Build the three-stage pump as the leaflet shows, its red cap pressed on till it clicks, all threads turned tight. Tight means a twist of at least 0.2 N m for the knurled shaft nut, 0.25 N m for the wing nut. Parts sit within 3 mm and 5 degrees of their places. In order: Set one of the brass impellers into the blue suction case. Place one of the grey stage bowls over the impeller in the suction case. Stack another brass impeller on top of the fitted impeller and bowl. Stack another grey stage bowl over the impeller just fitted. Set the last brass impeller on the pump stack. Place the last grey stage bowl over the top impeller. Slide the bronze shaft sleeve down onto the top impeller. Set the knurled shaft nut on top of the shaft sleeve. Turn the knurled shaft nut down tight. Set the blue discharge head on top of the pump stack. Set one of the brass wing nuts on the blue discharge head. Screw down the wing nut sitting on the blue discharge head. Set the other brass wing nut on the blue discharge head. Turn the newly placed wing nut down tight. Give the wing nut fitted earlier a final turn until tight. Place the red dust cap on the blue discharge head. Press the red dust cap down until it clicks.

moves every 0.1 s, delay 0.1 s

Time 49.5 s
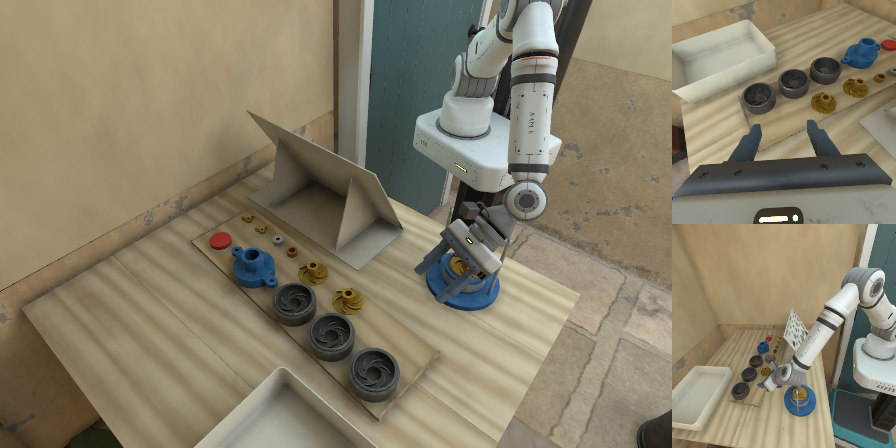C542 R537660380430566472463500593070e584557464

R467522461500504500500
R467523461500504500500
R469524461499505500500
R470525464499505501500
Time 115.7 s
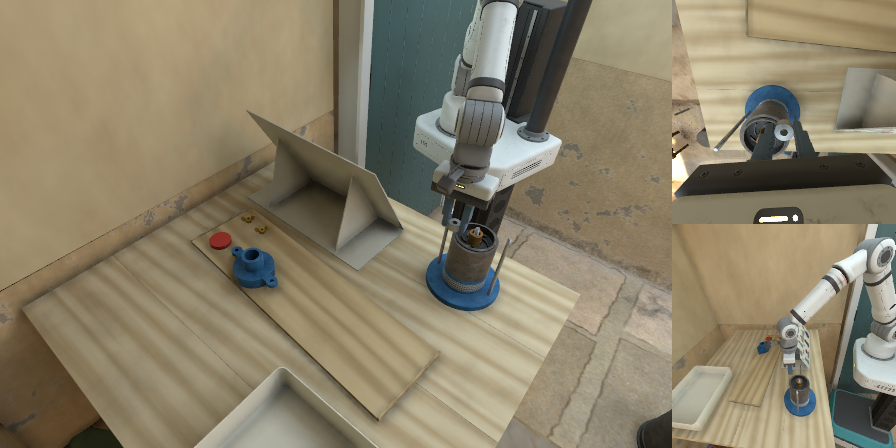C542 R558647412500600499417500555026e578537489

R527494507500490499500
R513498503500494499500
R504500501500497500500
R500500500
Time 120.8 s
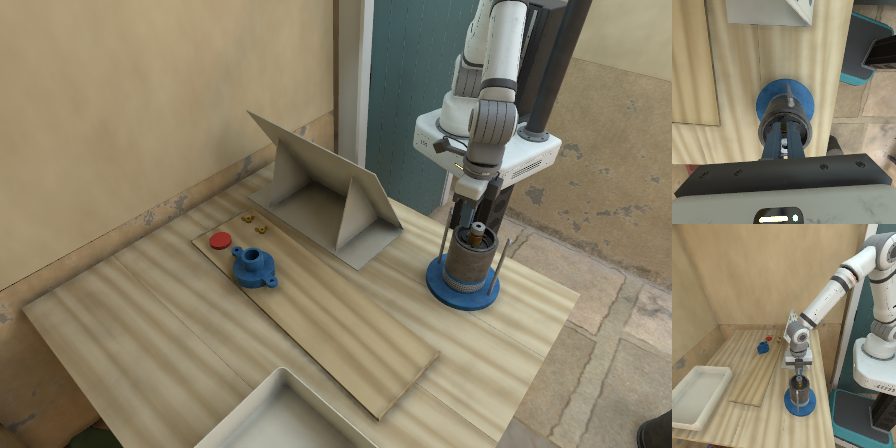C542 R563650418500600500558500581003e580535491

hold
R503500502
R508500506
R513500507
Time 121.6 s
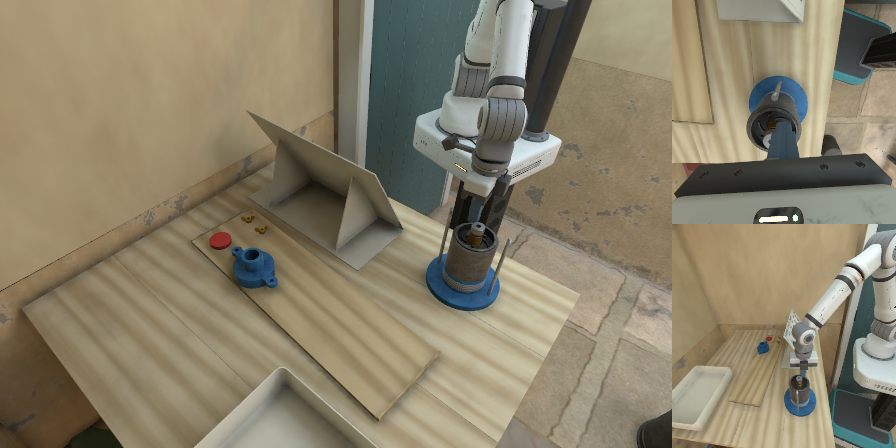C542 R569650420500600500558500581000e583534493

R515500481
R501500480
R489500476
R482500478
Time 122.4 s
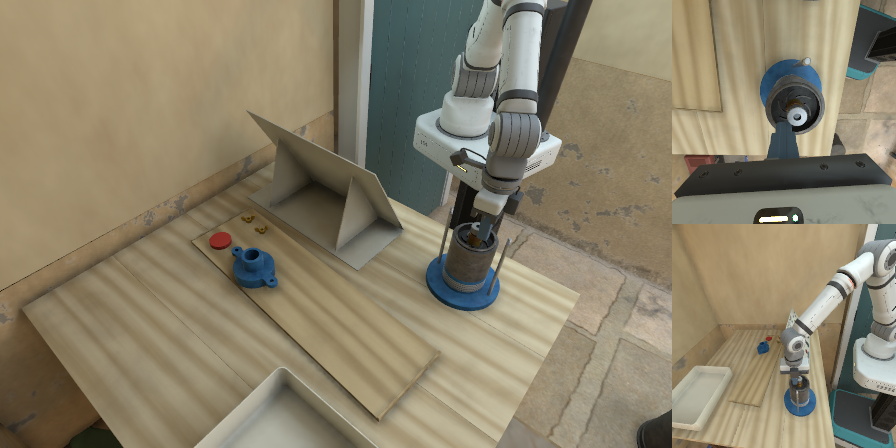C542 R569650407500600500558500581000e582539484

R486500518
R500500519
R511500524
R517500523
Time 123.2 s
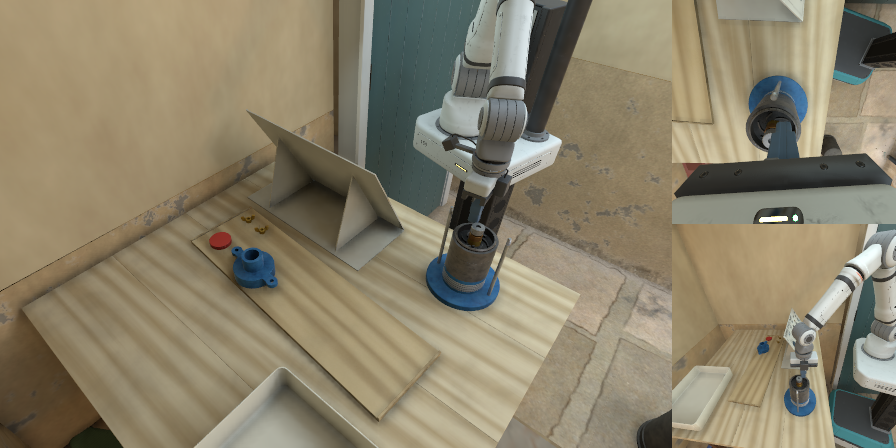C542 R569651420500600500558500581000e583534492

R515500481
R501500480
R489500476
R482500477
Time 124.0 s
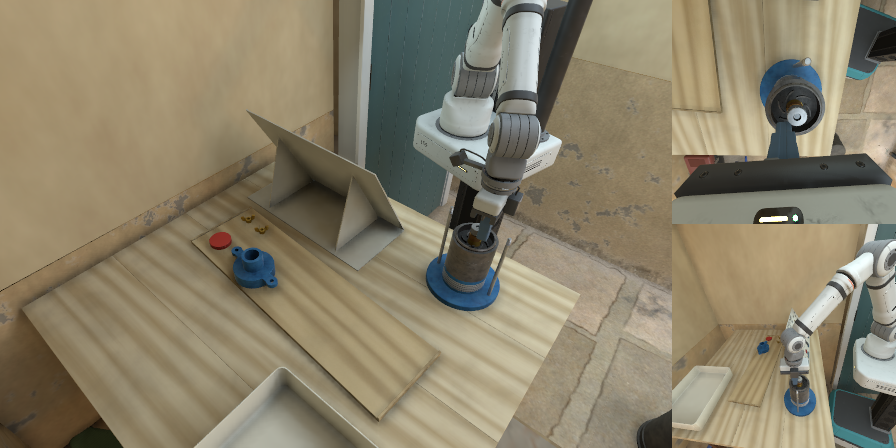C542 R569651407500600500558500581000e582539484

R486500519
R499500520
R511500523
R517500523
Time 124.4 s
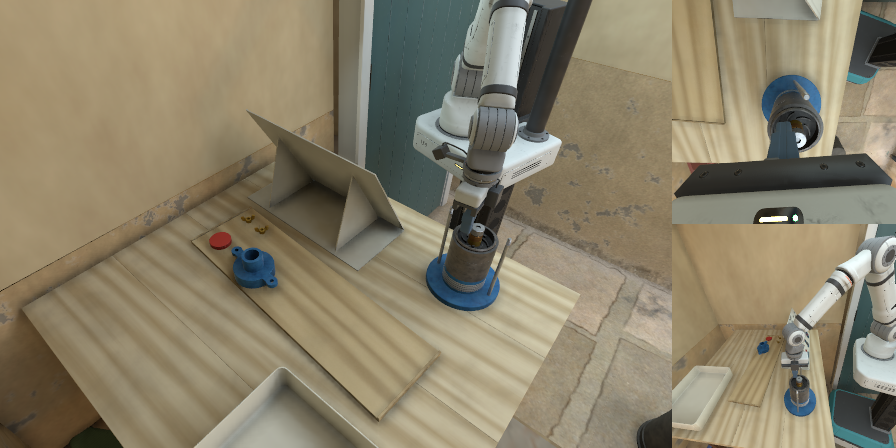C542 R563651414500600499558501581000e580537488

R518500514
R519500501
R523500489
R522500482
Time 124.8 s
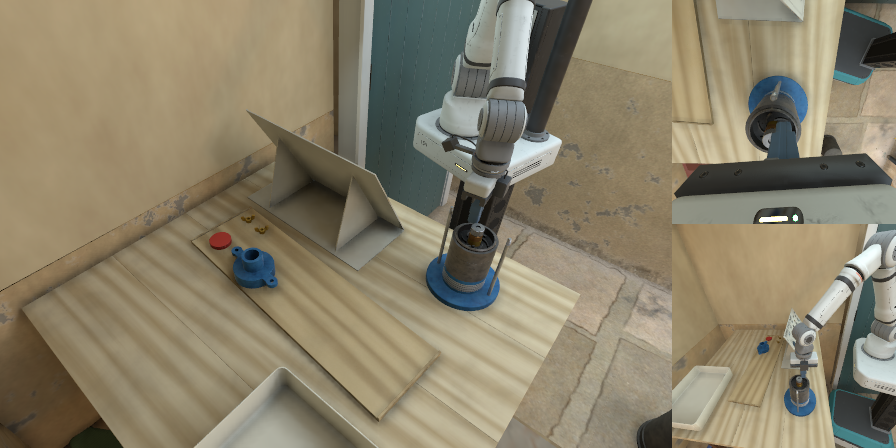C542 R569651420500600500558500581000e583534492

R515500481
R501500480
R489500476
R482500477
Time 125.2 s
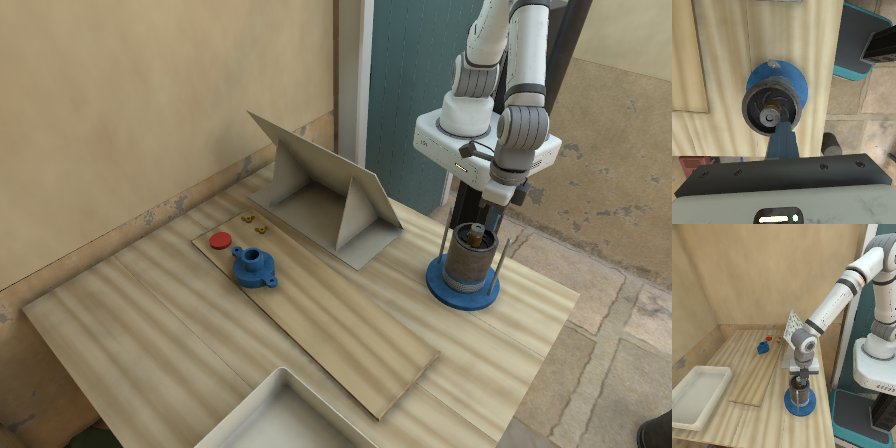C542 R575651414500600500558500581000e585536488

R480501486
R480500499
R476500511
R478500518
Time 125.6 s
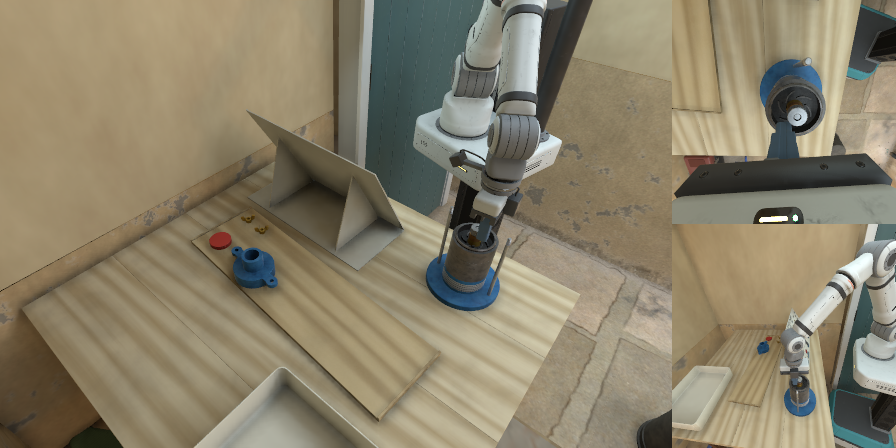C542 R569651407500600500558500581000e582539484

R486500519
R499500520
R511500524
R517500522
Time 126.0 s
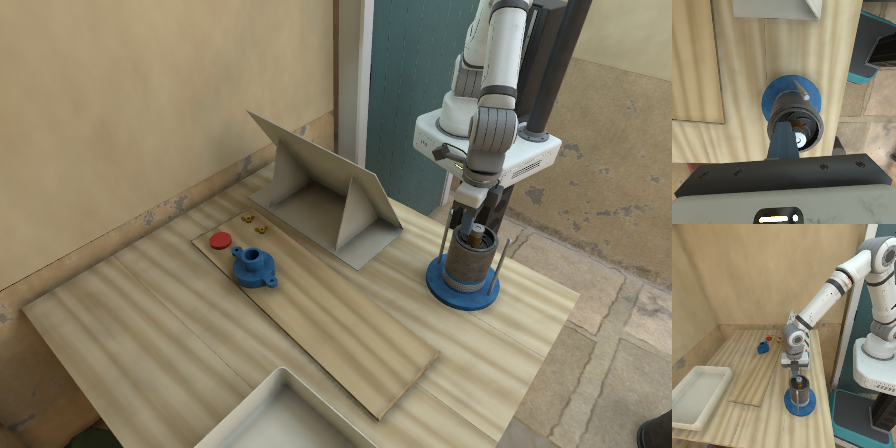C542 R563651414500600499558501581000e580537488

R518500514
R519500501
R524500489
R523500482
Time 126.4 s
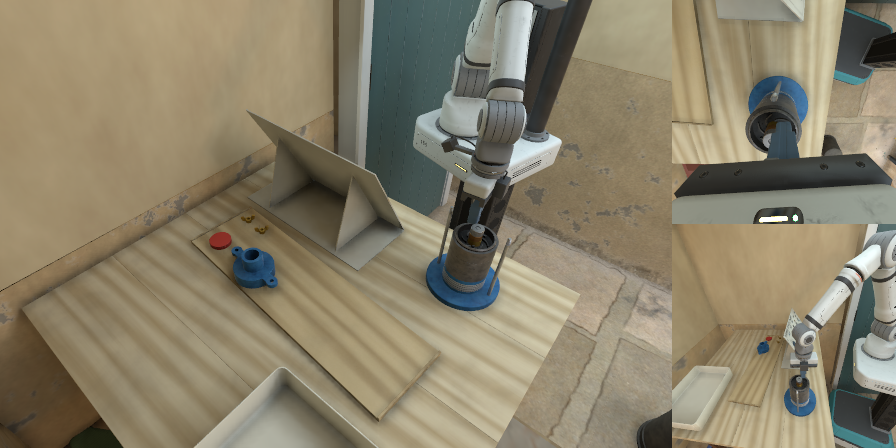C542 R569651420500600500558500581000e583534492

R514500481
R501500480
R489500476
R481500474
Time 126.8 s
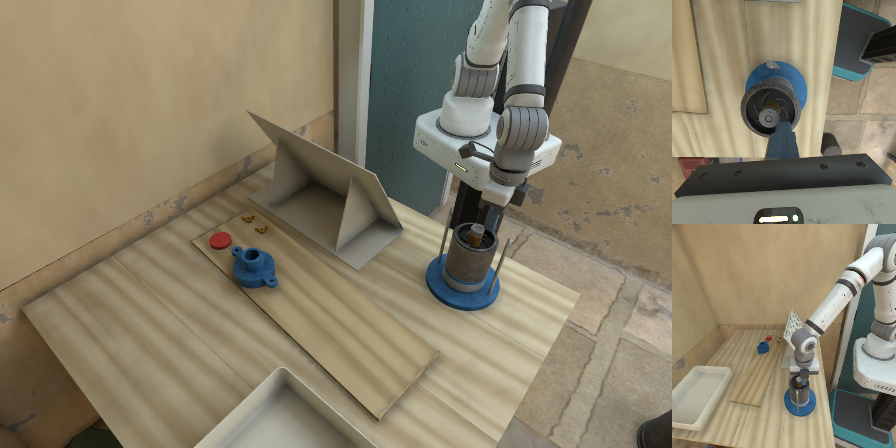C542 R575651414500600501558499581000e585536488

R479502484
R480500499
R476499511
R475500519
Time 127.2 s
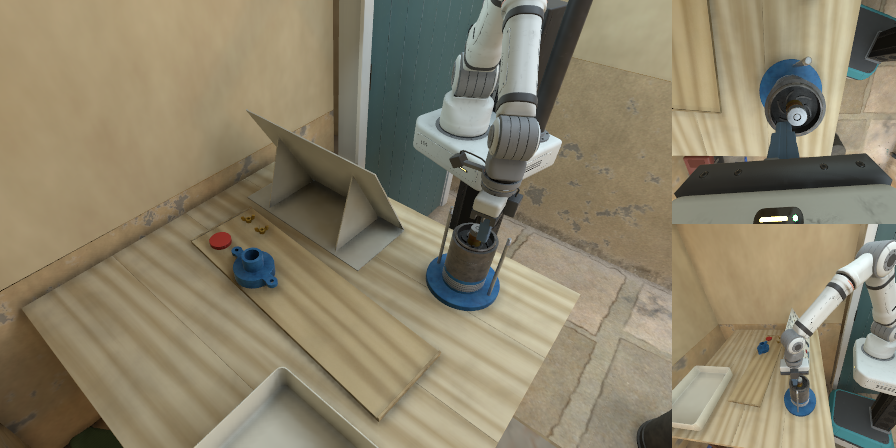C542 R569652407500600500558500581000e582540484

R484500520
R497500517
R503500516
R503500514501500500535
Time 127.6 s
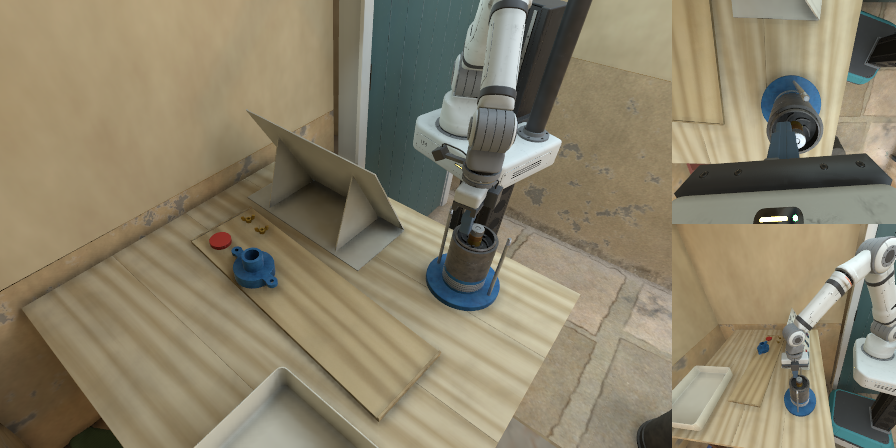C542 R563652414500600499558500581000e580537488

R502499508
hold
hold
hold
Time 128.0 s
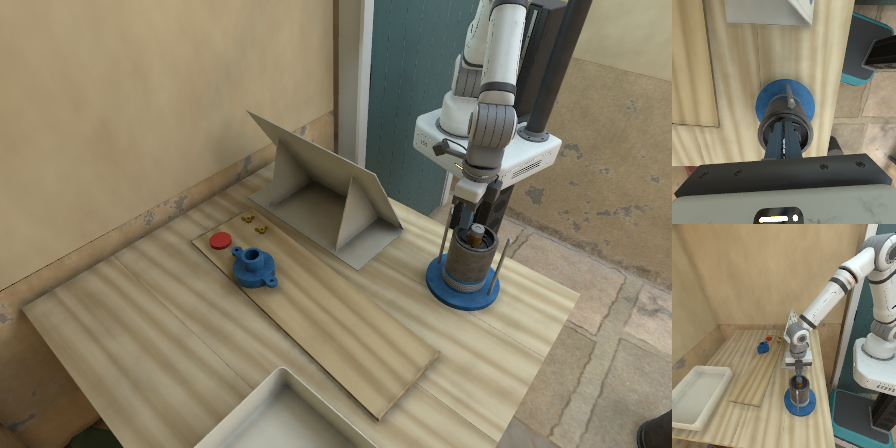C542 R563652418500600500558500581007e580536490

hold
hold
hold
R503500498
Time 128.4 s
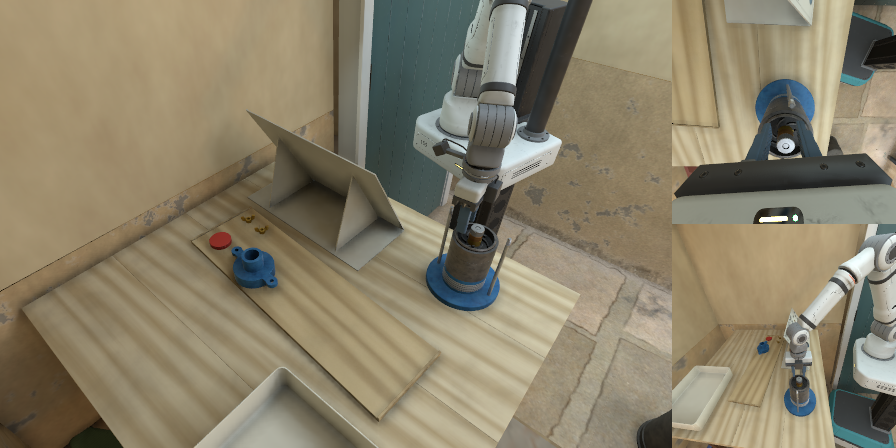C542 R563652418500600500558500581035e580536490

R509501494
R513502491
R514503490
R511502492
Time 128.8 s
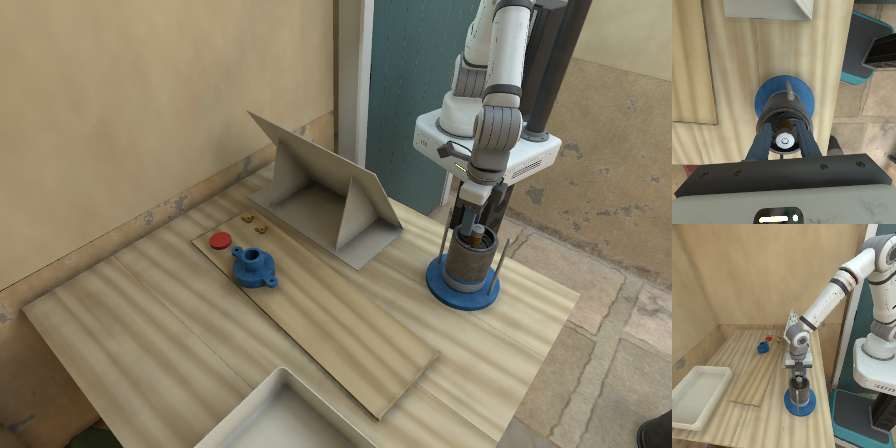C542 R566652416500600500558500581035e581536488

hold
hold
hold
R500500500499500500465
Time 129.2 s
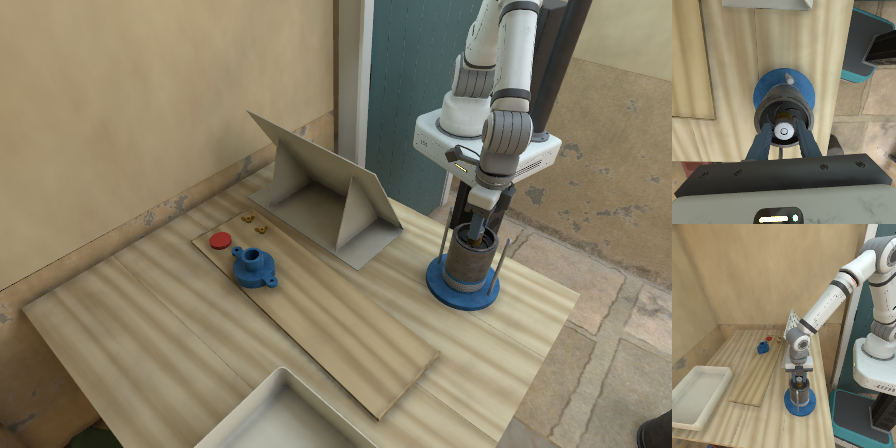C542 R569653414500600500558500581035e582537487

hold
hold
R500499501
hold
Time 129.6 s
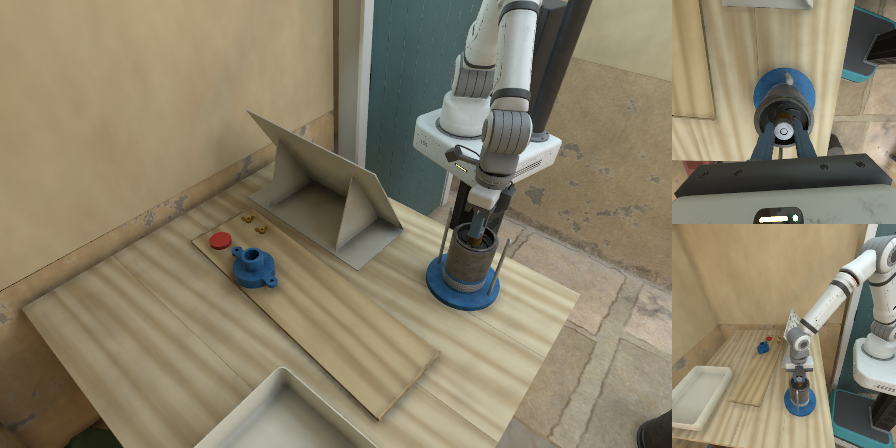C542 R569653414500600500558500581026e582537487

hold
R500499500500502500500
R500499500500515500500
R500499500500530500500
R500499500500545500500
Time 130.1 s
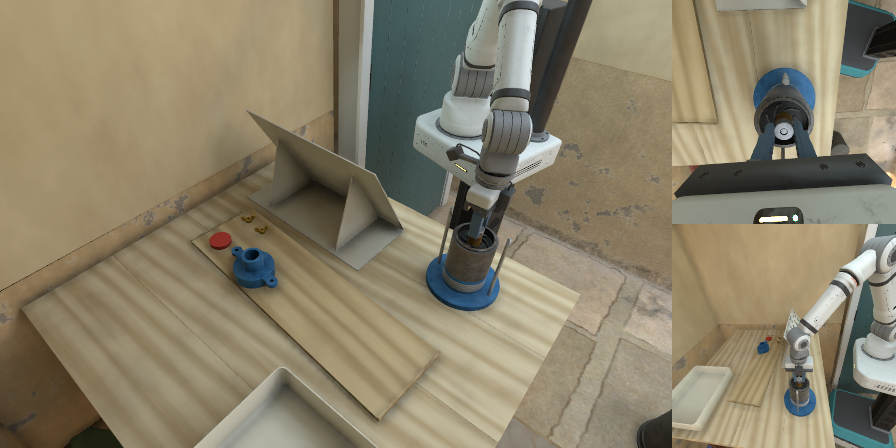C542 R569653414500600500567500574027e582537487

R500500500500554499500
R500500500500558499500
R500500500500557499500
R500500500501547500500
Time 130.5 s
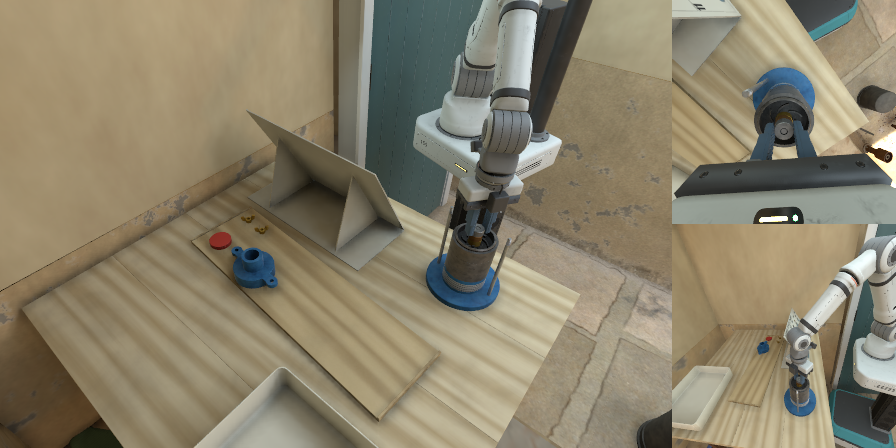C542 R569653414500600500599500511026e582537487

R500500500501535500500
R500500500500526499500
R500500500500521499500
R500500501500514500500
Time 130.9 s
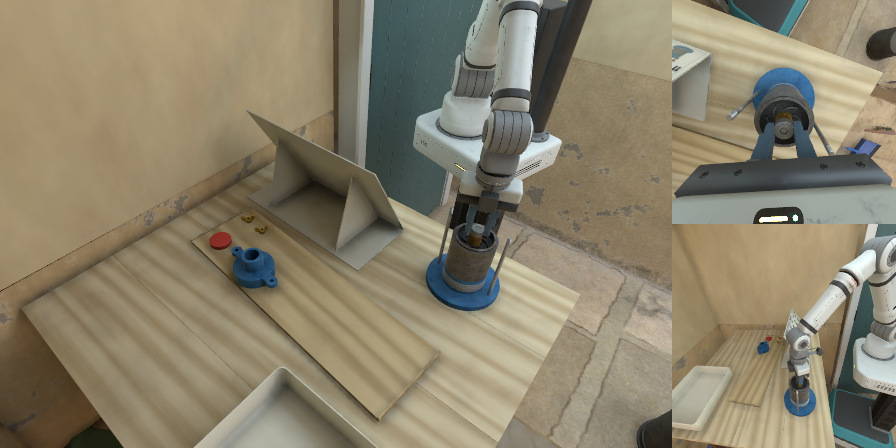C542 R569653414500600500594500465026e582537487

hold
hold
hold
R500500500500504500500
R500500500500507500500
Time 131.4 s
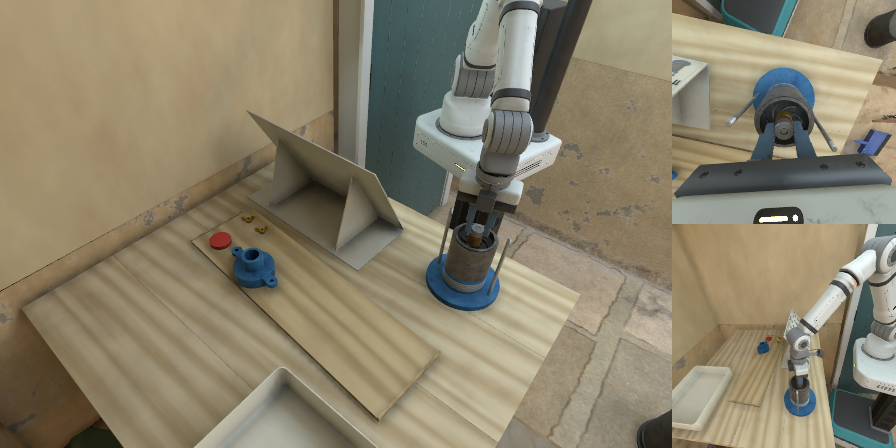C542 R569653414500600500590500457026e582537487

R500500500500506500500
hold
hold
R500500500500511500500
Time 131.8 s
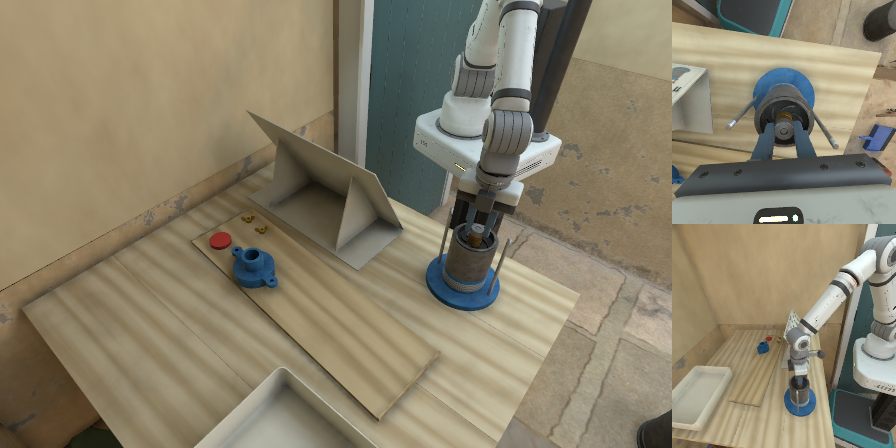C542 R569653414500600500587500451026e582537487

R500500500500522499500
R500500500500528499500
R500500500500528500500
R500500500500526500500
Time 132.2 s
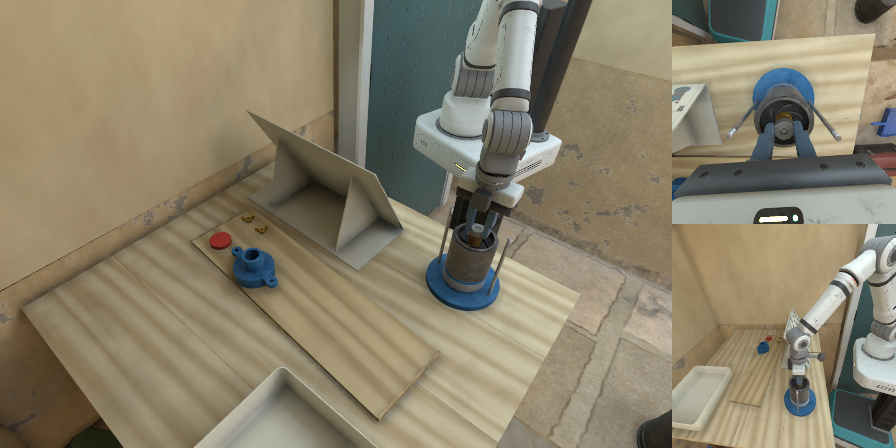C542 R569653414500600500574500433027e582537487

R500500500500522500500
R500499500500513500500
R500499500500505500500
hold
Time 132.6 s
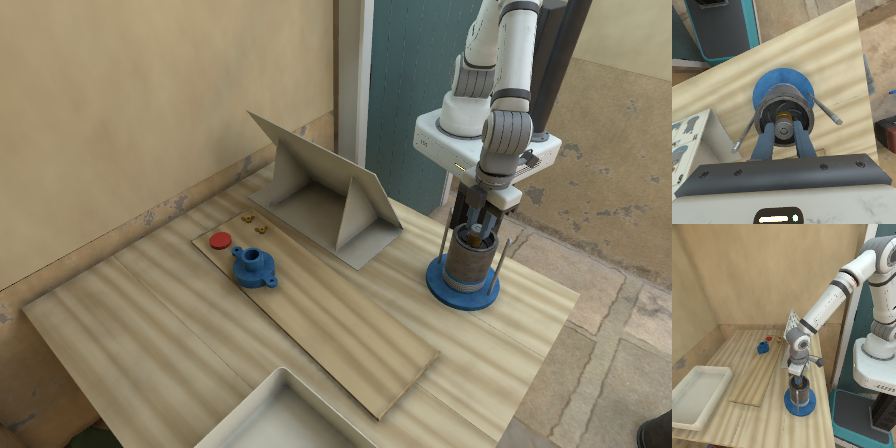C542 R569653414500600500551500414026e582537487

hold
R500499500500500500512
hold
hold
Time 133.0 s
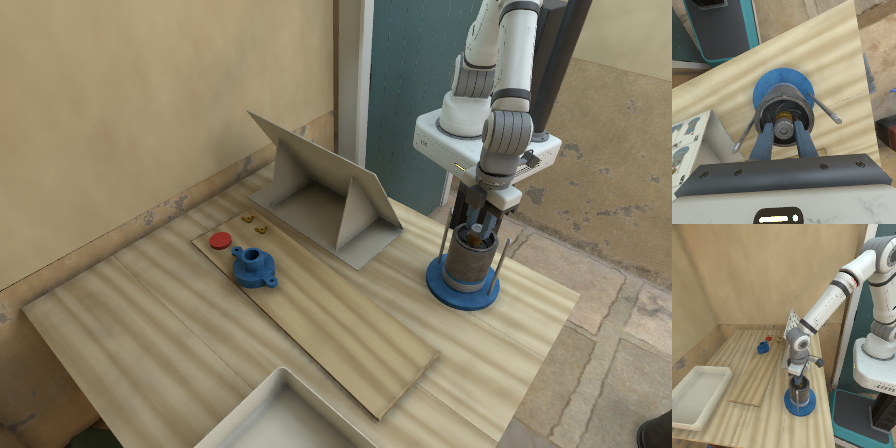C542 R569653414500600500551501414034e582537487

hold
R494500498
R483498492500499500500
R468497487499495501500
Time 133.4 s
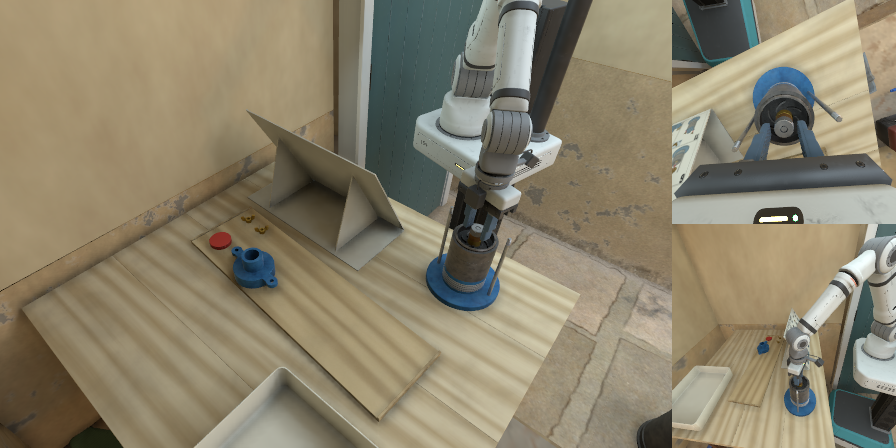C542 R568652413500600500551500414038e582537487

R454496485499490502500
R446496489499484504500
R442496494500479505500
R441497499500474507500
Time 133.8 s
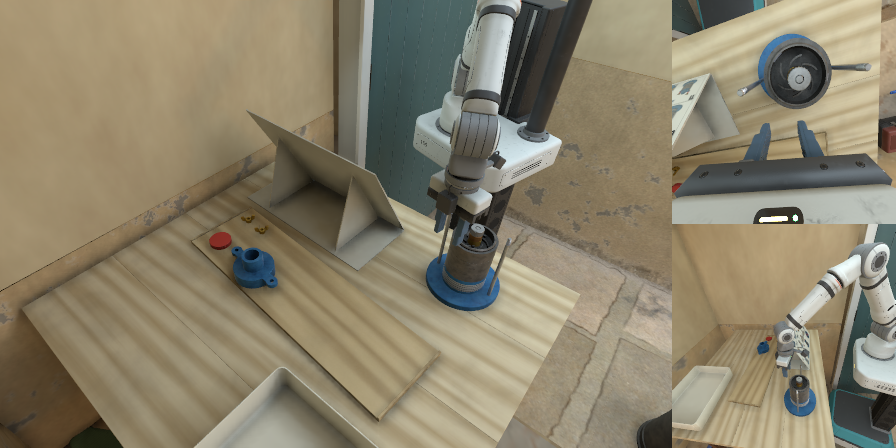C542 R549651408497600499564501423038e575541484

R440498503500469508500
R440498505501466509500
R440497504502464510500
R440499501503462511500
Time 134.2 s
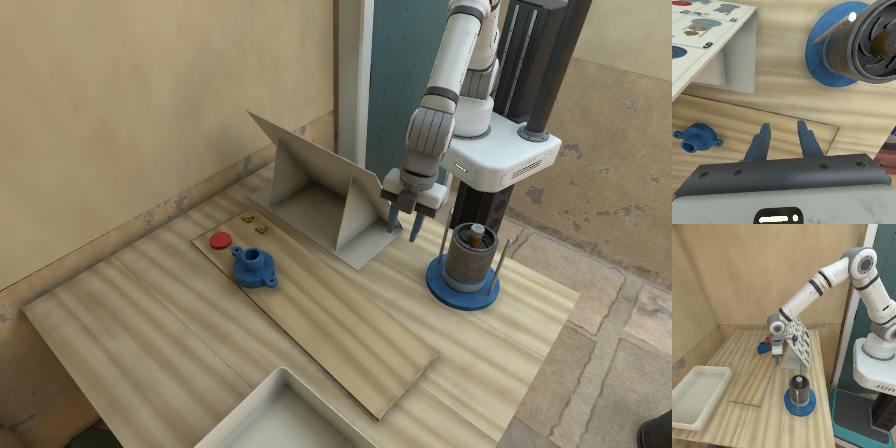C542 R525650409488599497590510457038e567543484

R440500498505460511500
R440504498506459512500
R441509499508457514500
R442514502510455515530
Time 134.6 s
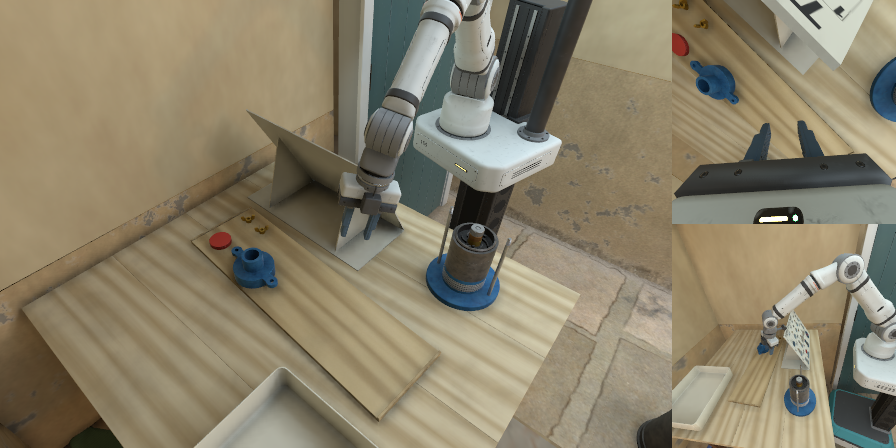C542 R501651409476597493596525511038e558547483

R444517504512454516500
R445520507514454516500
R446521509515455516500
R446521511516457516500
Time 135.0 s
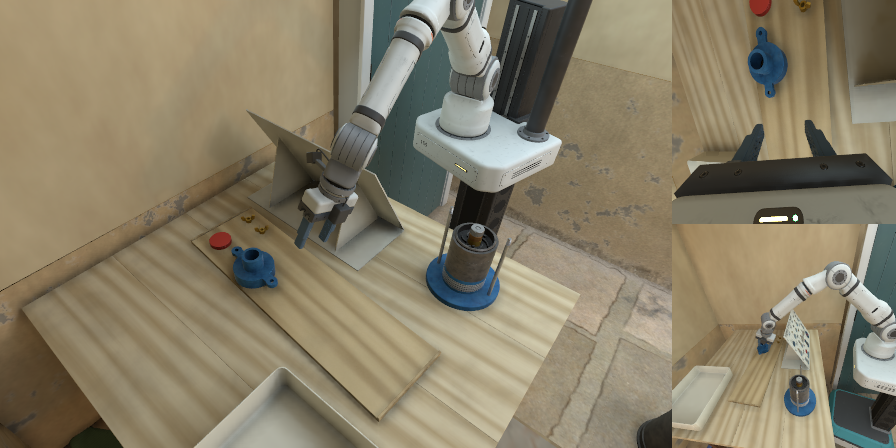C542 R479658411462592490564534569063e549553481

R445521513518458517500
R445520513519459517500
R447520513520460517500
R453518511518466515500
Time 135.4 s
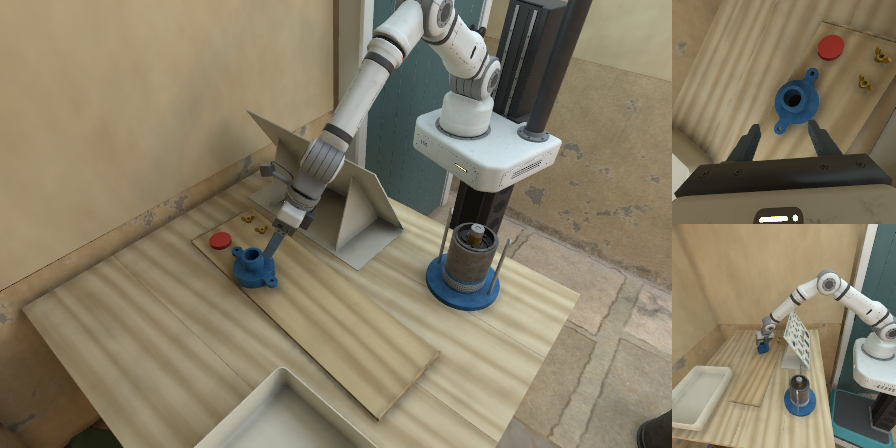C542 R457666416450585486508520598068e539561481

R463515508515473513500
R476510504510483509500
R490505502505492505500
hold
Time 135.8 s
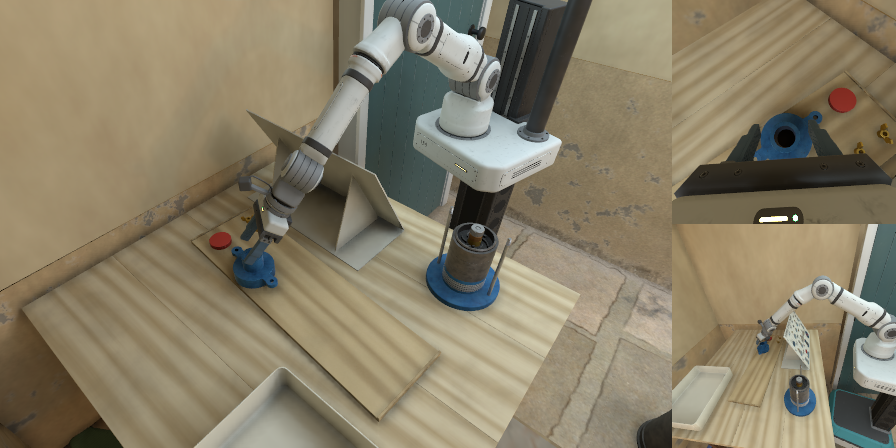C542 R444672419442580484473501596068e531569481

R501499500500500500500
hold
hold
R500510500
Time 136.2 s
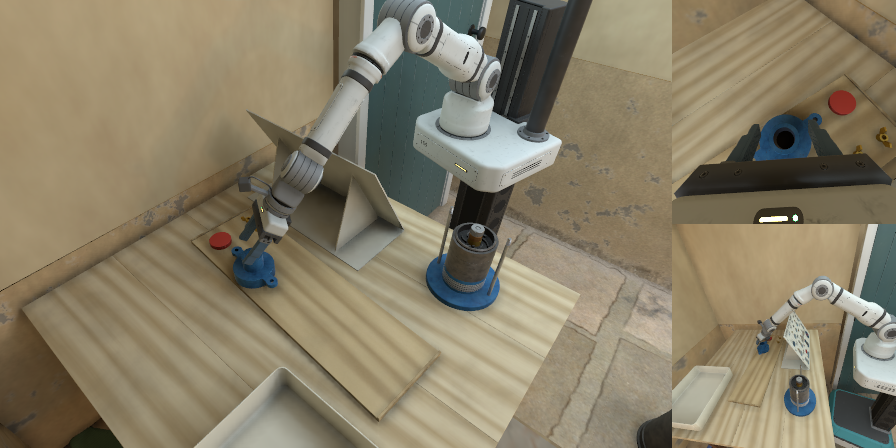C542 R444672419442580483473500596068e531569481

R500519499
R500525499
R500521498
R501513500
